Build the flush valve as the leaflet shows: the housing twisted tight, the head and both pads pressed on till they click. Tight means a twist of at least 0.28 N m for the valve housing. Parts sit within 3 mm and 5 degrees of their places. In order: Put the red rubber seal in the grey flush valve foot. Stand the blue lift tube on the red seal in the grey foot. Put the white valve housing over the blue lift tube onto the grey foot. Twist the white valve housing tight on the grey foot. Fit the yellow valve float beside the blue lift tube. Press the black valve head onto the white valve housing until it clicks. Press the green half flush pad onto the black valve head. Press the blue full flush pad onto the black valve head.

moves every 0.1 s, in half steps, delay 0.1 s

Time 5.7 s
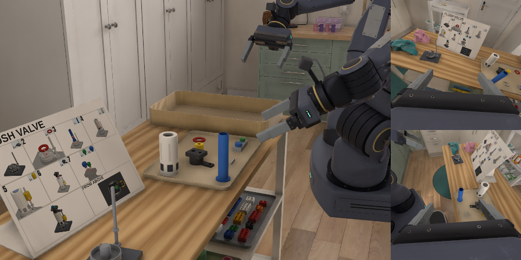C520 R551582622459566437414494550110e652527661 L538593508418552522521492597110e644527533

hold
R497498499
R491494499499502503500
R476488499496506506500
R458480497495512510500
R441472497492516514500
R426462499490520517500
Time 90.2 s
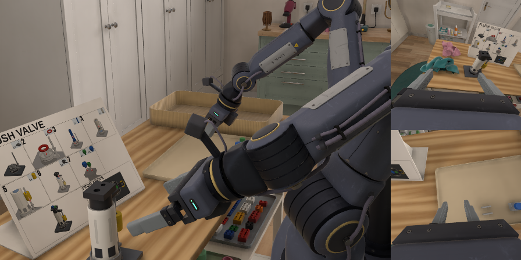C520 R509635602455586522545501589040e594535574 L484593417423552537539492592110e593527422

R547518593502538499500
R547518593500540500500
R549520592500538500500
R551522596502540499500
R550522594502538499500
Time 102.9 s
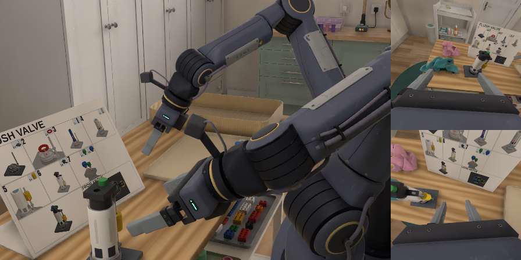C520 R474614530450586509518500598046e566534564 L484593417423552537539492592110e593528422

R552528604500530500500
R552530604502530499500
R549530603501530497500
R553530606499532498500
R553530608500532500500
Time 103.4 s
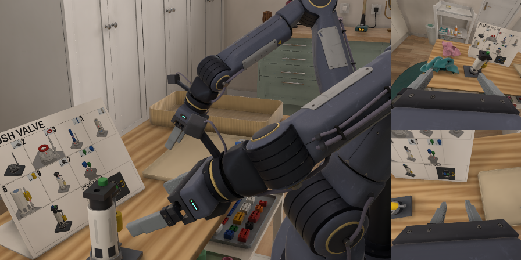C520 R488622558455587521544500590046e580531565 L484593417423552537539492592110e593528422

R552528604502532499500
R554530604502532499500
R554528605500532500500
R554530605500530500500
R552528604502530499500e513508516
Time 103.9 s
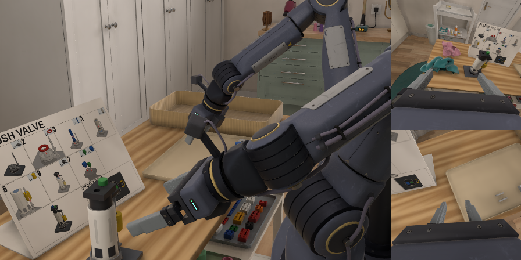C520 R502630585463587533567501574046e586531566 L484593417423552537539492592110e593528422

R551528602502532499500e508512520
R554528604500532500500
R553528602500530500500
R553528602502530499500
R554530604502532499500
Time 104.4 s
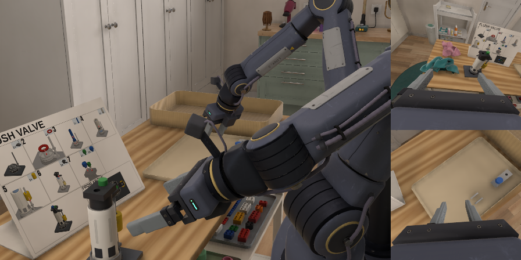C520 R516637612473587542585501553046e587534572 L484593417423552537539492592110e593528422

R556530603500532500500
R555530601500532500500
R552532600502530499500
R551536598502530499500
R546538585502526499500
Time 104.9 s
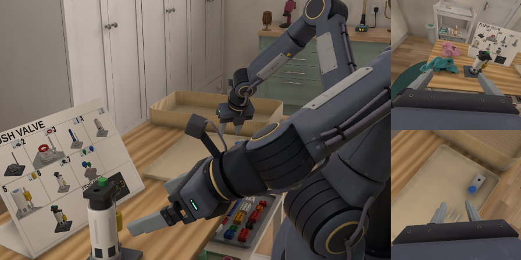C520 R530646639486587548596500528046e585542580 L484593417423552537539492592110e593528422

R535534566500520500500
R523532542500514500500
R511528522502508499500
R503518507
hold
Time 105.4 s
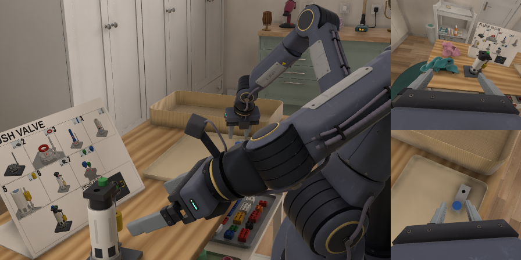C520 R537654651493587549599500514046e583548586 L484593417423552537539492592110e593528422

R500498500500500500500
hold
R499498498
hold
hold
hold
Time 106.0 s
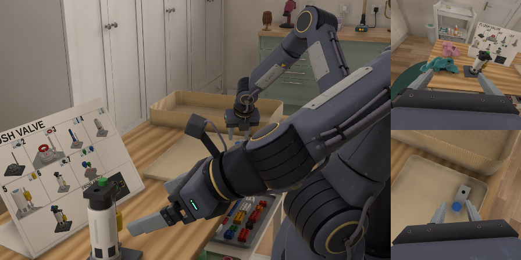C520 R537655652493587549599500514046e583548586 L484593417423552537539492592110e593528422

R499496498
hold
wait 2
R502512495
R504524494
R502530495
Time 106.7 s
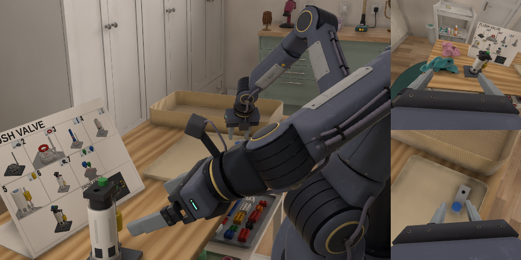C520 R538656651493587549599500514046e582549587 L484593417423552537539492592110e593528422

R499524498
R499514498
hold
hold
hold
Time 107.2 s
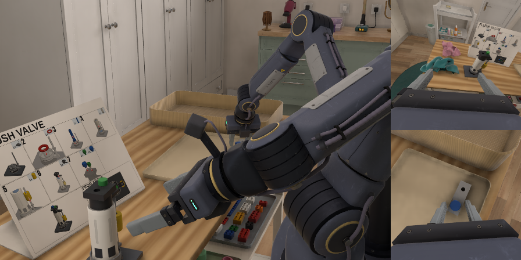C520 R538661651493587549599500514046e581551588 L484593417423552537539492592110e593528422

R497498499500500500468
hold
hold
hold
hold
hold
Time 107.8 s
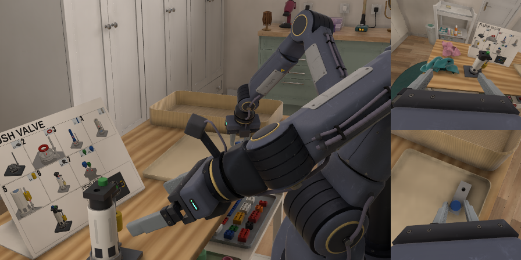C520 R538660651493587549599500514024e581551588 L484593417423552537539492592110e593528422

hold
hold
R499492498
R499480498
R499464498
R499454498
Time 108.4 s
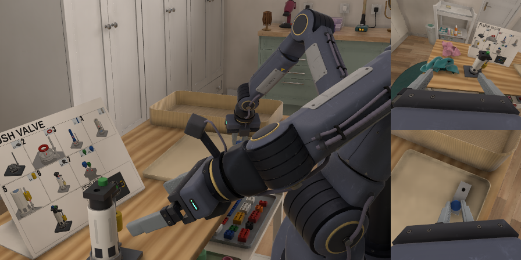C520 R538659651493587549599500514024e581550587 L484593417423552537539492592110e593528422

R501456497
R502464499
R500476500
hold
hold
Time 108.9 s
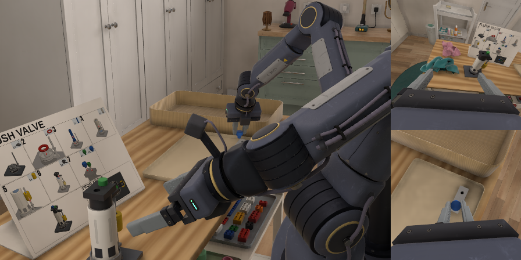C520 R538649651493587549599500514024e585545584 L484593417423552537539492592110e593528422

hold
hold
R492494484500494500500
R482488466500488500500
R471480447500480500500
R463476433500474500500
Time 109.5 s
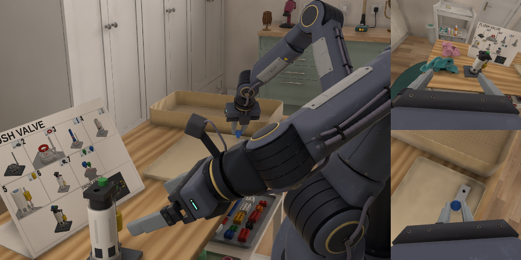C520 R536648647490587549598500520024e586543581 L484593417423552537539492592110e593528422

R455472419500466500500
R451470408500462500500
R449468404500462500500
R446466401500462500500
R448466400500460500500
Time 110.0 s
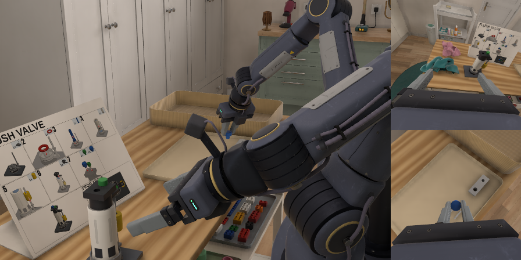C520 R525641628477586545589500546024e588536574 L484593417423552537539492592110e593528422

R447468398500460500500
R448468400498460501500
R447468398497460499500
R448466400499460498500
R447468398500460500500e506494493
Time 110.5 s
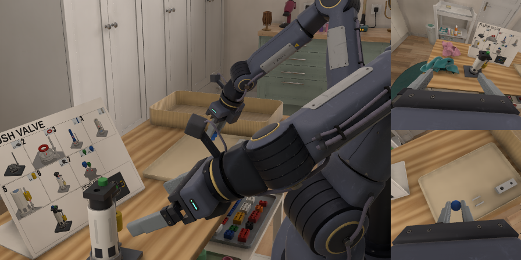C520 R511632600462587533565500576024e591531567 L484593417423552537539492592110e593528422

R447468398498462501500
R450468399498462501500
R450468401500460500500
R450468399500460500500
R449468398500460500500
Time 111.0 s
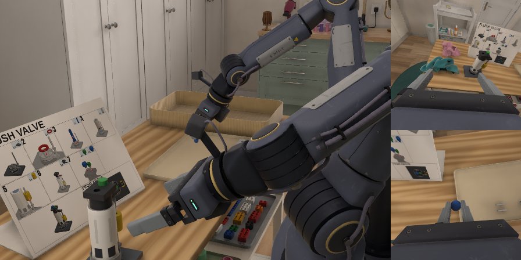C520 R498623575453587518535500594024e590530566 L484593417423552537539492592110e593527422

R449466398500460500500
R450466399500460500500
R450468399498462501500
R452468399498462501500
R452468399500460500500
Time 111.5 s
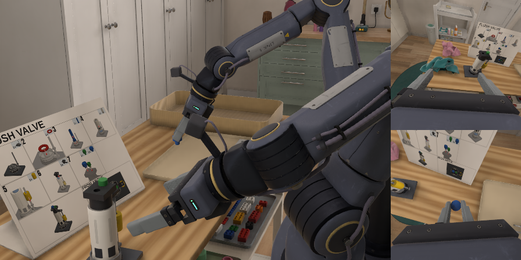C520 R485615549450587500501500600024e582533569 L484593417423552537539492592110e593528422

R452468399500460500500
R452468401500462500500
R453466396500462500500
R453466398500460500500
R453468398500460500500
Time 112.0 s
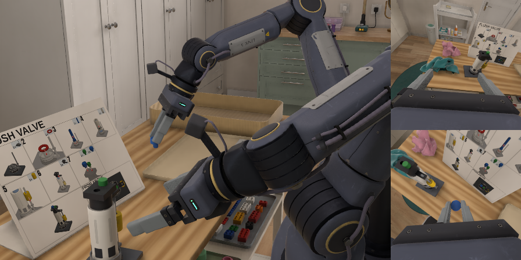C520 R473606523453587483466500594024e564540571 L484593417423552537539492592110e593528422

R454470400500462500500
R453474398500462500500
R455476402498462501500
R455482402498462501500
R458490405500462500500
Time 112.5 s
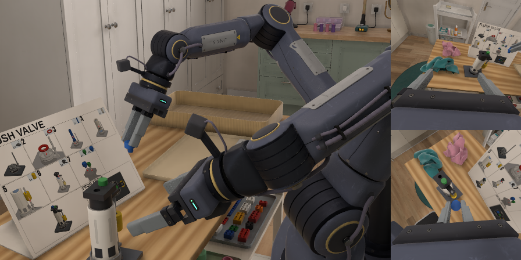C520 R463600500461587469439500579024e547547566 L484593417423552537539492592110e593528422

R463508418501468502500
R471522432501474502500
R482532460498484501500
R492530484
R497520499
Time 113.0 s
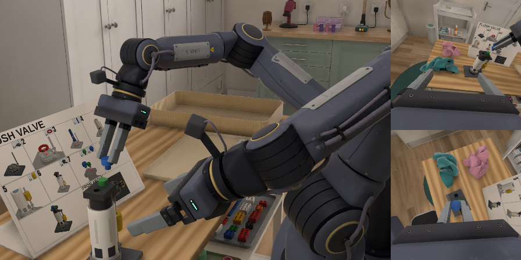C520 R454602481470587460420500560024e531556555 L484593417423552537539492592110e593528422

R500508500
hold
hold
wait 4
R497502499
hold
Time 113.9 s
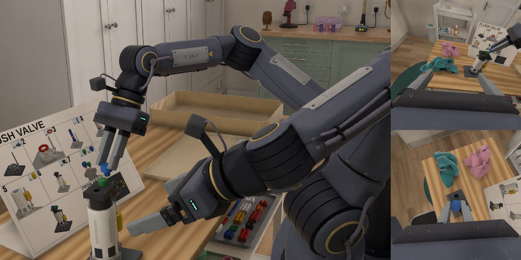C520 R454605481470586460420500560024e530557556 L484593417423552537539492592110e593528422

hold
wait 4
R493500488502500499500
R484502476
R477512468
R478520470501500502500
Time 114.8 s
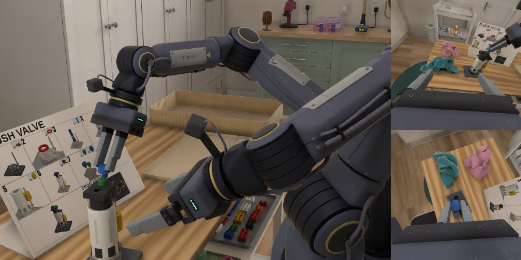C520 R452605478470587460420500560024e527559552 L483593417423552537539492592110e593528422

R484526481
R494524491
R500522500
R500520500
R499518498
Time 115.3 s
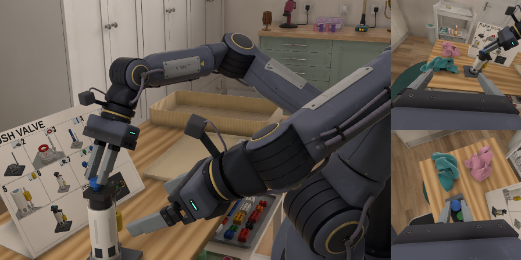C520 R450611475470587460420499560024e525561551 L483593417423552537539492592110e593528422

R499514498
R499510498
R499512496
hold
hold
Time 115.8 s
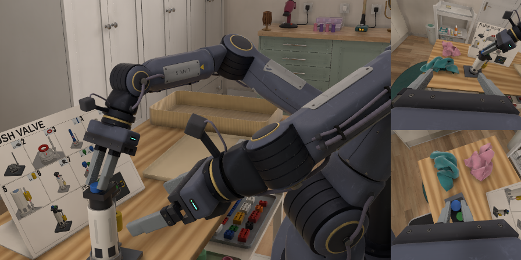C520 R449613475470587460420500560024e525562551 L483593417423552537539492592110e593527422

R499504498
R502498499
R502496499
hold
hold
R502496499500500500526
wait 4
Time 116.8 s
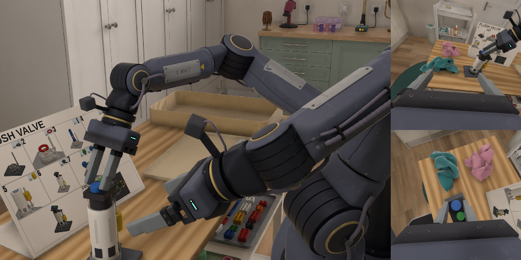C520 R450613475470587460420500560049e525561551 L483593417423552537539492592110e593527422

hold
R503492501
R510476503
R526460507
R548450513
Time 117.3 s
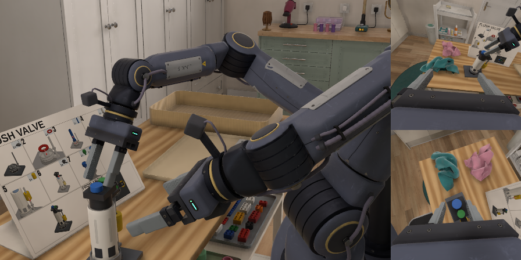C520 R452609476470587460420500560050e527559552 L483593417423552537539492592110e593527422

R569448522
R579450525
R583454525
R578458523
R564470520
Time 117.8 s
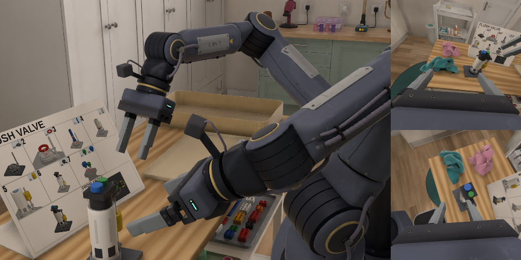C520 R469597482469586460420499560050e539550561 L484593417423552537539492592110e593527422

R546478514
R527488509
R513494501
hold
hold
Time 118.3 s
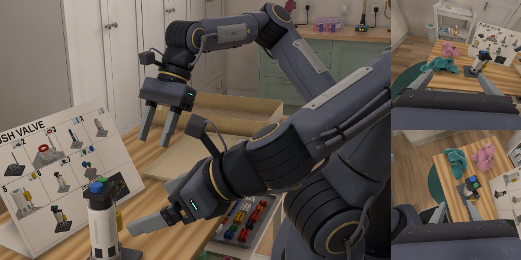C520 R478593484469586460420500560050e549545565 L484593417423552537539492592110e593527422

hold
hold
hold
hold
hold
